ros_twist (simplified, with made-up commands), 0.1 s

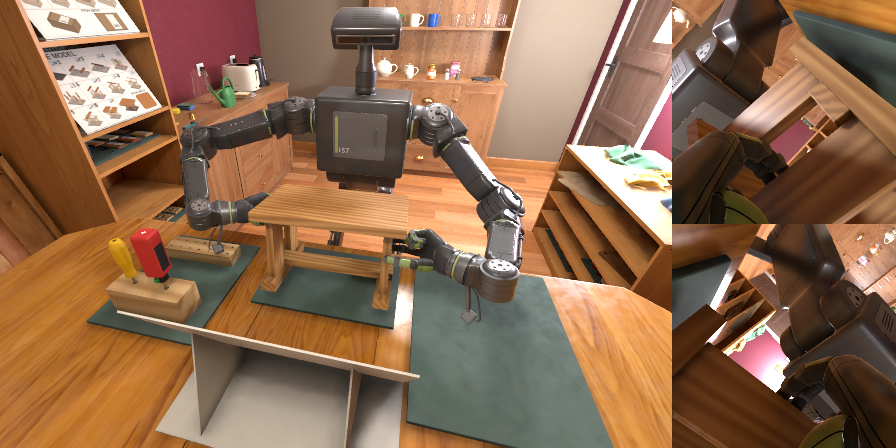R 369 -142 924, 7 100 2, -98 7 -20, 54, tips 18 14 124, 25 83 126, 6 83 125, -10 43 56, -22 41 51. L 475 142 942, 9 -100 2, 97 10 21, 54, tips 17 -15 124, 24 -85 126, 6 -84 125, -10 -43 56, -22 -42 51. Base. Camera 1055 164 1397, -81 -20 -56, -24 97 0

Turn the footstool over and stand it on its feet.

right_twist: {linear: {x: 0.007, y: -0.001, z: -0.005}, angular: {x: -0.02, y: 0.37, z: -0.05}}
right_gripper: {position: 0.039}
right_thumb: {thumb_x: 0.000, thumb_y: 0.000, thumb_z: 0.000}
right_index: {index_x: 0.000, index_y: 0.000, index_z: 0.000}
right_middle: {middle_x: 0.000, middle_y: 0.000, middle_z: 0.000}
right_ring: {ring_x: 0.000, ring_y: 0.000, ring_z: 0.000}
right_little: {little_x: 0.000, little_y: 0.000, little_z: 0.000}
left_twist: {linear: {x: 0.010, y: -0.009, z: -0.049}, angular: {x: 0.07, y: 0.36, z: -0.06}}
left_gripper: {position: 0.039}
left_thumb: {thumb_x: 0.000, thumb_y: 0.000, thumb_z: 0.000}
left_index: {index_x: 0.000, index_y: 0.000, index_z: 0.000}
left_middle: {middle_x: 0.000, middle_y: 0.000, middle_z: 0.000}
left_ring: {ring_x: 0.000, ring_y: 0.000, ring_z: 0.000}
left_little: {little_x: 0.000, little_y: 0.000, little_z: 0.000}
cmd_vel: {linear: {x: 0.000, y: 0.000}, angular: {z: 0.00}}
